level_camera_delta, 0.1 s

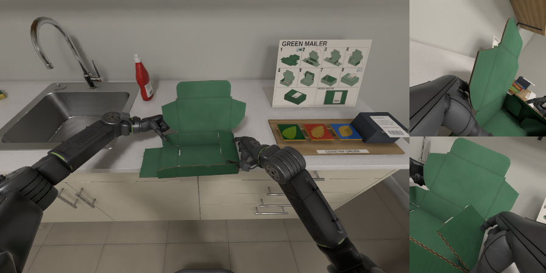R 107 473 350, -36 91 22, -7 -26 96, 59, tips 13 -8 103, 12 89 103, 6 37 62, -9 34 55, -18 33 50. L -121 456 444, 86 33 -40, -42 -1 -91, 60, tips 13 10 103, 13 -89 104, 5 -37 62, -9 -33 55, -18 -32 51. Base. Head 0 48. Camera 1449, 0 74 67, 100 0 0

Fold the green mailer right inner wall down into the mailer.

R500506500498500500485t501502501i499486503m500500500r501500500l500500500 L501501500500500500499t500499500i500500500m500500500r500500500l500500500 B500500500
